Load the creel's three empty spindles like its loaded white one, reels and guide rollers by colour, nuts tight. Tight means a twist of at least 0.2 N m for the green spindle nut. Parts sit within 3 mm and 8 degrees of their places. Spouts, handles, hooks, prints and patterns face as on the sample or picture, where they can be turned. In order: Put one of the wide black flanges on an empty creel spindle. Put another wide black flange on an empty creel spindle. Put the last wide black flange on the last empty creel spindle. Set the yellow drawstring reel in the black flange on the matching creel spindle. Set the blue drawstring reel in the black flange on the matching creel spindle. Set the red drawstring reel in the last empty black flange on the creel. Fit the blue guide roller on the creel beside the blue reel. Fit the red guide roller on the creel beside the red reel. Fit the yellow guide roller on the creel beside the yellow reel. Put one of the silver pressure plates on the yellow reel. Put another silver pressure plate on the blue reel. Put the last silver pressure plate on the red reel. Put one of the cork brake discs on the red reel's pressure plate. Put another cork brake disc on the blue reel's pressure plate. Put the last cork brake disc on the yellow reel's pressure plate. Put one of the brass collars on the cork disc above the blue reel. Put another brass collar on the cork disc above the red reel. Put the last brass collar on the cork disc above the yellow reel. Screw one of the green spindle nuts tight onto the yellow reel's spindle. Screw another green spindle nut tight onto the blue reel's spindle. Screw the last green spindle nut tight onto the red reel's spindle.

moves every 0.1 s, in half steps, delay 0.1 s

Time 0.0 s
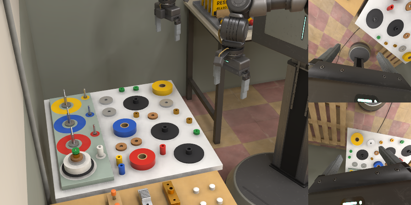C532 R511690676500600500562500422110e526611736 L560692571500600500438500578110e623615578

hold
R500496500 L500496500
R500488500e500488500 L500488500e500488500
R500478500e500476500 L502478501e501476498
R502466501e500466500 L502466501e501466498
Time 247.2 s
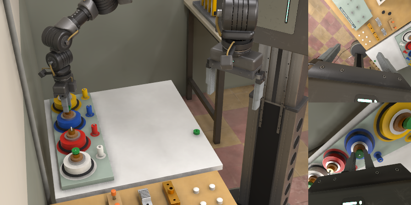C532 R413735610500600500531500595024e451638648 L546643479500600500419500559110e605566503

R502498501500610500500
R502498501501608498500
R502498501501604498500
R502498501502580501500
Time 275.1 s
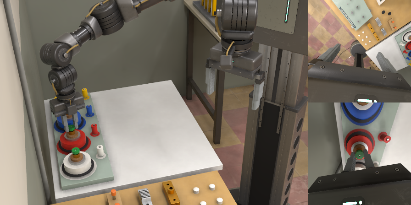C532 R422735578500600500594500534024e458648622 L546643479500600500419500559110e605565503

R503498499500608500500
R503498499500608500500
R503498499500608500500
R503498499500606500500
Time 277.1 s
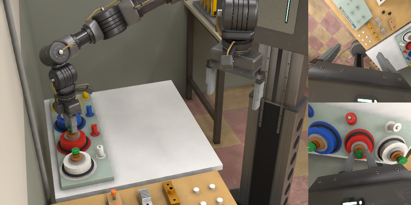C532 R422735577500600500577500436033e459650622 L546643479500600500419500559110e605566503

R501498503500392500500
R502500501500392500500
R500500500500392500500
R500500500500392500500
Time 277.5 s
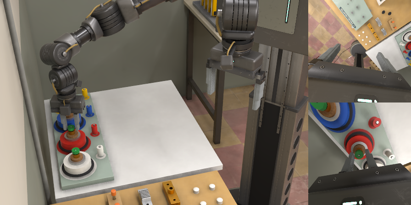C532 R422735577500600500599500512033e458648622 L546643479500600500419500559110e605566503

R500500500500392500500
R500500500500392500500
R500498500500392500500
R502498501500394500500
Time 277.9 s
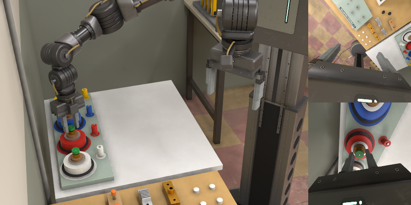C532 R422735577500600500560500580033e457645622 L546643479500600500419500559110e605566503

R500498500500392500500
R500500500500392500500
R500500500500392500500
R500498500500394500500
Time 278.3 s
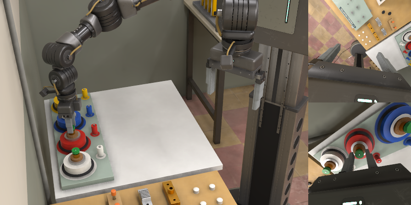C532 R422735578500600500483500599033e456642622 L546643479500600500419500559110e605566503

R500500500501394498500
R500500500498392499500
R500500500498392499500
R500498500500392500500
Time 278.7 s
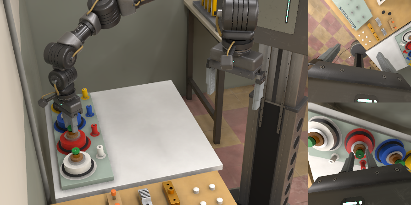C532 R422735578500600500417500556033e455639621 L546643479500600500419500559110e605566503

R501498498500392500500
R500498500500392500500
R502500501500392500500
R500500500500392500500e497474492
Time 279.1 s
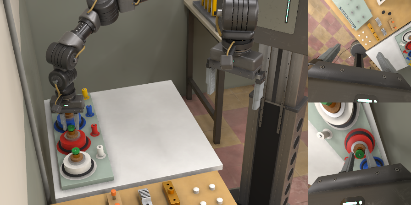C532 R422735578500600500402500479033e455635620 L546643479500600500419500559110e605566503

R500500500500392500500
R500498500500400500500
R502500501500438500500
R500500500500478500500
